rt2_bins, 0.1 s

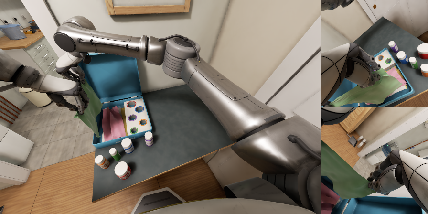R 644 274 277, 29 4 -96, -14 99 0, 0, tips 17 42 134, 26 54 136, 6 51 135, -11 51 132. L 475 236 255, 4 0 -100, -14 99 0, 0, tips 18 -45 133, 30 -54 135, 7 -55 135, -11 -52 131. Base. Head -12 46. Camera 135 -13 562, 68 -14 -72, -20 -98 0

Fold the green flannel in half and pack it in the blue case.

0 128 128 128 128 128 128 255 128 128 128 128 128 128 128 128 128 128 128 128 128 128 128 128 128 128 255 128 128 128 128 128 128 128 128 128 128 128 128 128 128 128 128 128
